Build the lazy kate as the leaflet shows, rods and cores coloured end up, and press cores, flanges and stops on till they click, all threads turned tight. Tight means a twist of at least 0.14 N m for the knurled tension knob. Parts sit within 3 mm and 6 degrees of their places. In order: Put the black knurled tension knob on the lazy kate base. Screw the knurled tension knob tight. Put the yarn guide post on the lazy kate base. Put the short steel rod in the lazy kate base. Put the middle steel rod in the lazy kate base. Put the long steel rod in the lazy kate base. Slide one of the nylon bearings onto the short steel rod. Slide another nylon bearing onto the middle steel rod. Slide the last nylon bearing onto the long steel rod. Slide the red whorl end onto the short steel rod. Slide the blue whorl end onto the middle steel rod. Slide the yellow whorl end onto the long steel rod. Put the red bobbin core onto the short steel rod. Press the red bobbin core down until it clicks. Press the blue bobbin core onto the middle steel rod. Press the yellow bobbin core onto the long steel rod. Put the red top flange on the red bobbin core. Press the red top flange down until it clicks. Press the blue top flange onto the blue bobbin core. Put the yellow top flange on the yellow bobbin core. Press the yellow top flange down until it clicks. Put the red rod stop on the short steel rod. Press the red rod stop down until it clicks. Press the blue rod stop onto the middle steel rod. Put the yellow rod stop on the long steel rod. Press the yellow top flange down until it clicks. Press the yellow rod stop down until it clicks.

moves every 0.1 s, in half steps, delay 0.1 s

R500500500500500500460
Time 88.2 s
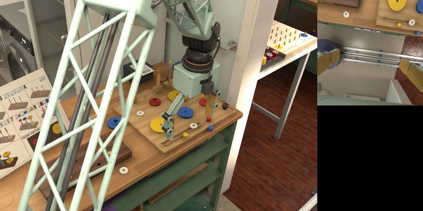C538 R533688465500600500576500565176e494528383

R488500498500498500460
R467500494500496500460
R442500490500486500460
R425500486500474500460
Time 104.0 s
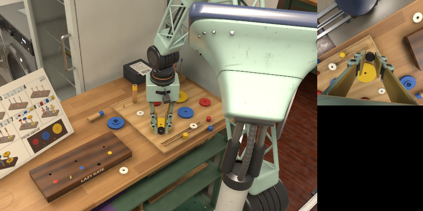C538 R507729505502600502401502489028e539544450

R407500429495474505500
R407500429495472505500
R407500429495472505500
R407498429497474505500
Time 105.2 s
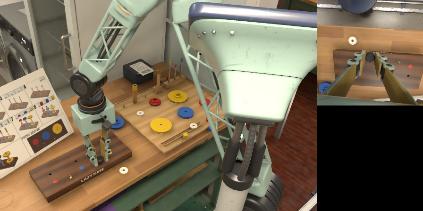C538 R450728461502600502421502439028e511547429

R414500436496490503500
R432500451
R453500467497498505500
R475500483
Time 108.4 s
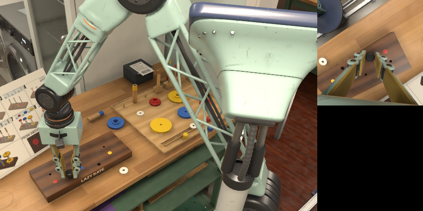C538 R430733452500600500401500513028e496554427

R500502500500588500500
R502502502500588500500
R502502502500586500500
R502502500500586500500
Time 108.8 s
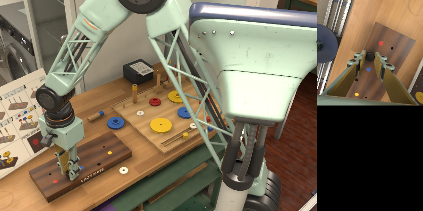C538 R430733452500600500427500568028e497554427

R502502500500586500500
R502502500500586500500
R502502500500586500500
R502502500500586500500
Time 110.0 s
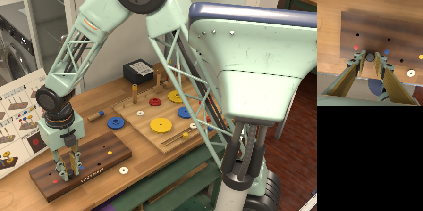C538 R430733452500600500585500552028e497554427

R500502498500588500500
R500502498500588500500
R500502498498586500500
R500502498498586500500
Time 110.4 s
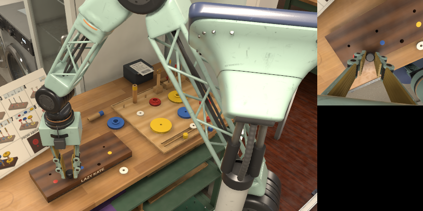C538 R430733452500600500599500486028e497554427

R500502498500586500500
R500502498500586500500
R500502498498586500500
R500502500498586500500
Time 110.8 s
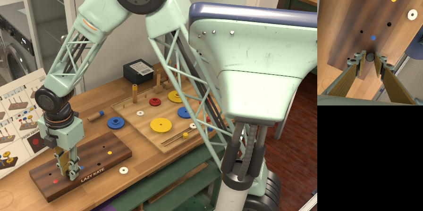C538 R430733452500600500578500437028e496554426

R500502500500586500500
R500502500500586500500
R498502500500586500500
R498502500498588500500
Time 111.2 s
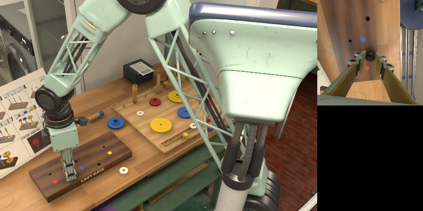C538 R430733452500600500528500404028e496554427

R498502500500586500500
R500500500500566502500
R498500500500532500500
hold
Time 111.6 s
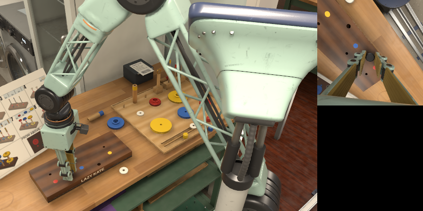C538 R430733452500600500484500401028e496554427

hold
R500500500500500500511
hold
hold
hold
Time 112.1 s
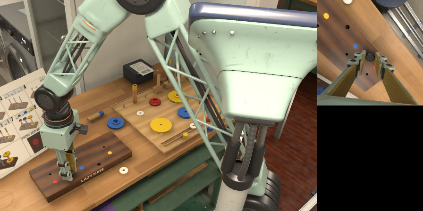C538 R430733452501600500483500401028e496554427

hold
R500500500
R500500500500492500500
R500500500500462500500
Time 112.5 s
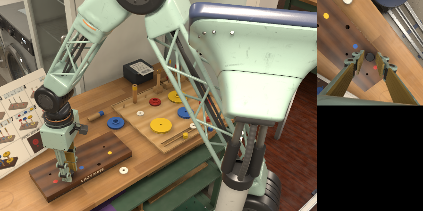C538 R430733452501600500485500401039e496554427

R502500500500432500500
R502500500498416500500
R502500500498414500500
R500500500500414500500
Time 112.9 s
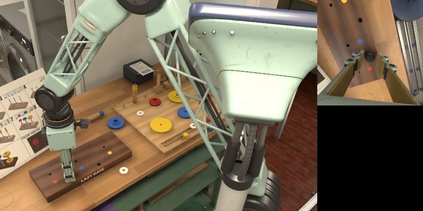C538 R430733452500600500538499408039e496554427

R500500500500414500500
R500500500500414500500
R500500500500414500500
R500500500500414500500
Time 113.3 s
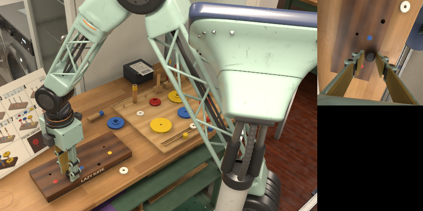C538 R430733452500600500585500447039e496554427

R500500500500414500500
R500500500498414500500
R500500500498414500500
R500500502500414500500
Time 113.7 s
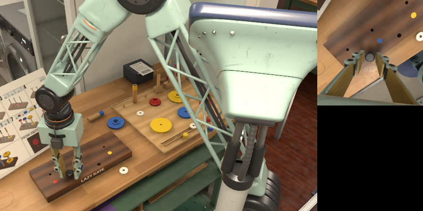C538 R430733452500600500600500506039e496554427

R500500500500414500500
R500500500500414500500
R498500500500414500500
R500500500500414500500
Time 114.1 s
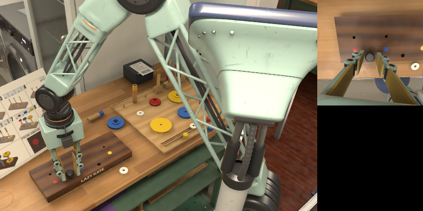C538 R430733452500600500577500563039e496554427

R500500500500414500500
R500500500500414500500
R500500500500414500500
R500500500500414500500
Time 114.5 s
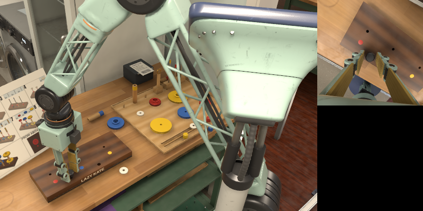C538 R430733452500600500526500597039e496554427

R500500500500414500500
R500500500498414500500
R500500500498414500500
R500500500500414500500
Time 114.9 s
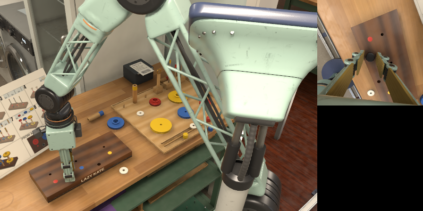C538 R430733452500600499465501594039e496554427

R500500500500414500500
R500500500500414500500
R500500500500414500500
R500500500500414502500
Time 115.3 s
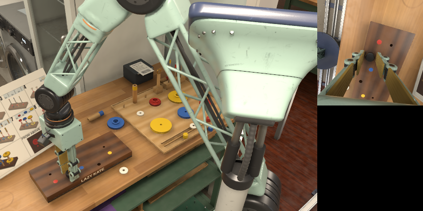C538 R430733452500600500417501556039e496554427

R500500500500414500500
R500500500500414500500
R500500500500414500500
R500500500500414500500
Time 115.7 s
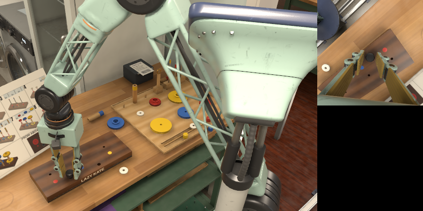C538 R430733452500600500400500497039e496554427

R500500500500414500500
R500500500500414500500
R500500500500416500500
R500500500498438500500
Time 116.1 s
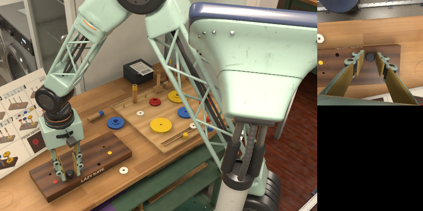C538 R430733452500600500420500440039e496554427

hold
R500500500500494500500
hold
R500500500
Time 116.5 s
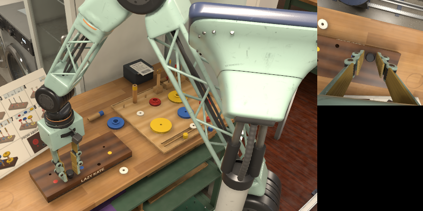C538 R430733452500600500429500430039e496554427

R500500502500502500484
R500500500
hold
hold
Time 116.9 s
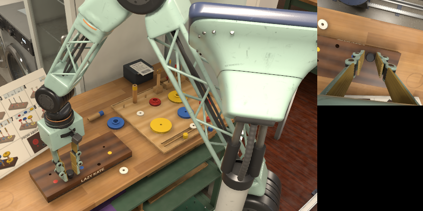C538 R430733452500600500428500430029e496554427

hold
hold
hold
R500500500500524500500
R500500500500558500500
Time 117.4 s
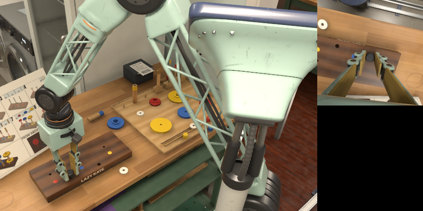C538 R430733452500600500424500435028e496554427

R500500500500580500500
R500500500500586500500
R500500500500586500500
R500500500500586500500
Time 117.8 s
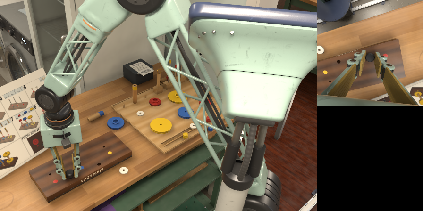C538 R430733452500600500401500488028e496554427

R500500500500586500500
R500500500500586500500
R500500500500588500500
R500500500500588500500
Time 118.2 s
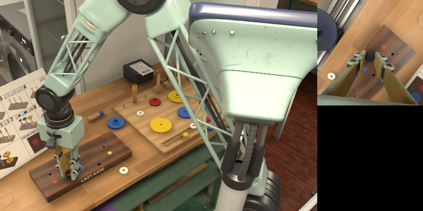C538 R430733452500600500412500548028e496554427

R500500500500586500500
R500500500500586500500
R502500500500586500500
R502500500500586498500
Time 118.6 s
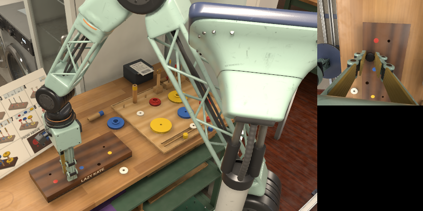C538 R430733452500600500457500590028e496554427

R502500500500586498500
R502500500500586500500
R502498500500586500500
R502498500500586498500
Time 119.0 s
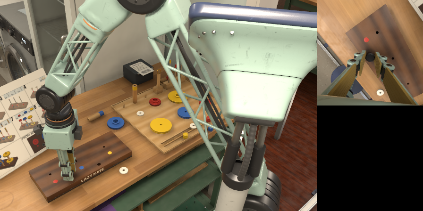C538 R430733452499600500517500598028e496554427

R502498500500586498500
R502498500500588500500
R502498500500588500500
R502498500500586498500
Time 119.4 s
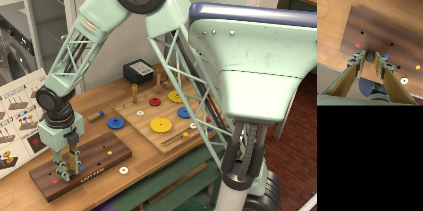C538 R430733452500600500572500569028e496554427

R502498500500586498500
R502498500500586500500
R502498500500586500500
R500498500500586498500
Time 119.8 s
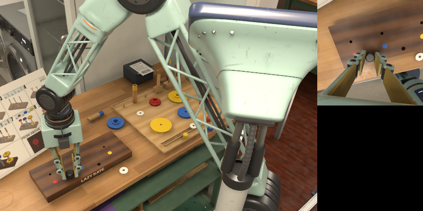C538 R430733452500600500599500515028e496554427

R500498500500586500500
R500498500500586500500
R500498500500586500500
R500498500500588500500
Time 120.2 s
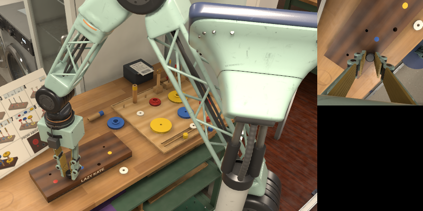C538 R430733452500600500589500455028e496554427

R500498500500588500500
R500498500500586500500
R500498500500586500500
R500498500500586500500
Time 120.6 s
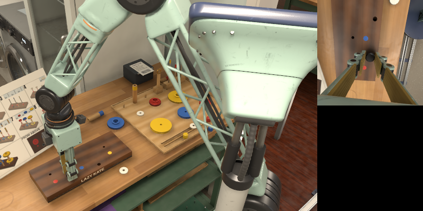C538 R430733452500600500546500411028e496554427

R500498500500586500500
R500498500500586500500
R500498500500574500500
R500498500500542500500
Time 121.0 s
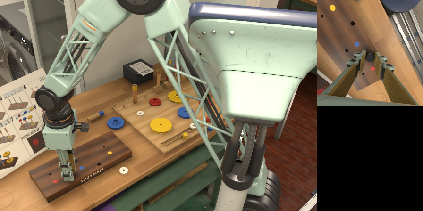C538 R430733452500600500488500401028e496554427

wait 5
R500496500
hold
hold
R500496500500500500511
hold
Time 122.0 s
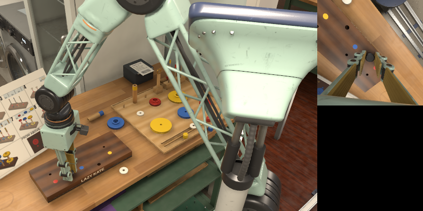C538 R430733452500600500483500402028e496554427

hold
hold
hold
hold
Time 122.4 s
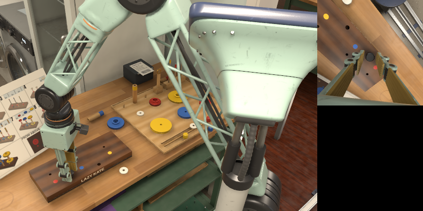C538 R430733452500600500483500402039e496554427

R500500500500488500500
R500500500500456500500
R500500500500426500500
R500500500500414500500
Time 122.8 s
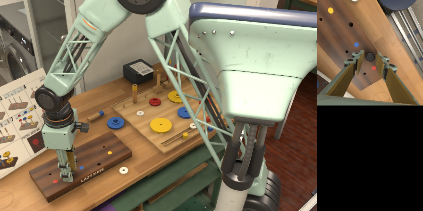C538 R430733452500600500511500401039e496554427

R500500500500414500500
R500500500498414500500
R500500500498414500500
R500500500500414500500
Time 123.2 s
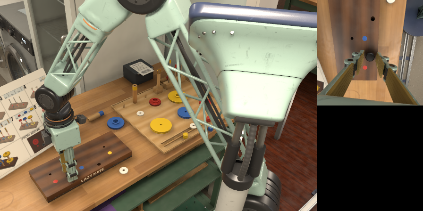C538 R430733452500600500566500425039e496554427

R500500500500414500500
R500500500500414500500
R500500500500414500500
R500500498500414500500
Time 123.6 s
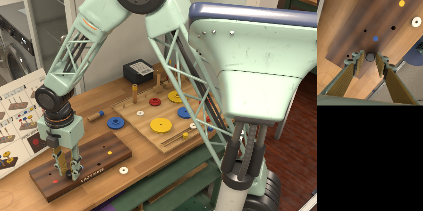C538 R430733452500600500598500478039e496554427

R500500500500414500500
R500500500500414500500
R500500500500414500500
R500500500500414500500
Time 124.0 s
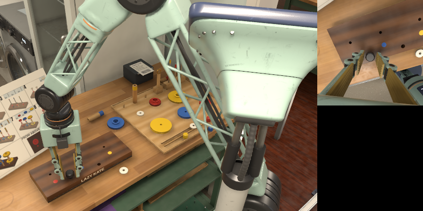C538 R430733452500600500592500539039e496554427

R500500500500414500500
R500500500500414500500
R500500500500414500500
R500500500500414500500
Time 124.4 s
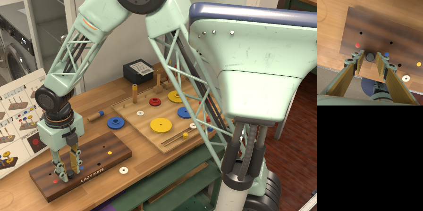C538 R430733452500600500552500585039e496554427

R500500500500414500500
R500500500500414500500
R500500500500414500500
R500500500500414500500
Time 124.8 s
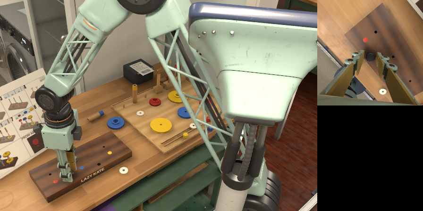C538 R430733452500600500493500600039e496554427

R500500500500414500500
R500500500500414500500
R500500500500414500500
R500500500500414500500
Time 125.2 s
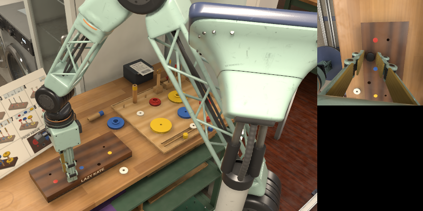C538 R430733452500600500436500577039e496554427

R500500500500414500500
R500500500500414500500
R500500500500414500500
R500500500500414500500
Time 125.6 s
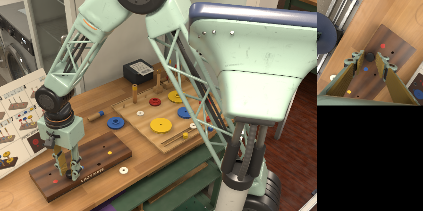C538 R430733452500600500403500526039e496554427

R500500500500414500500
R500500500500414500500
R500500500500414500500
R500500500500414500500
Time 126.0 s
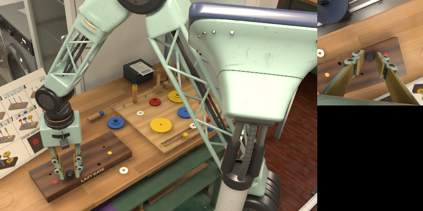C538 R430733452500600500407500464039e496554427

R500500500500418500500
R500500500500444500500
hold
hold
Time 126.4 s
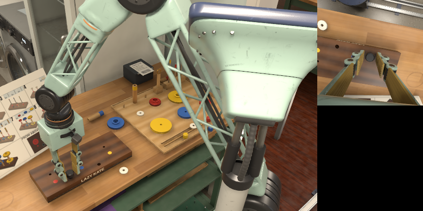C538 R430733452500600500428500430039e496554427

hold
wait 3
R500502500
hold
hold
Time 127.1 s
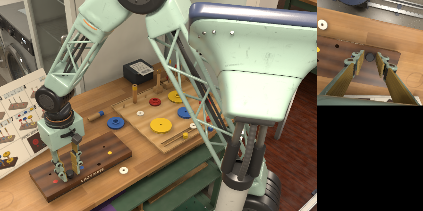C538 R430733452500600500428500431039e496554427

hold
R500500500500500500484
hold
hold
hold
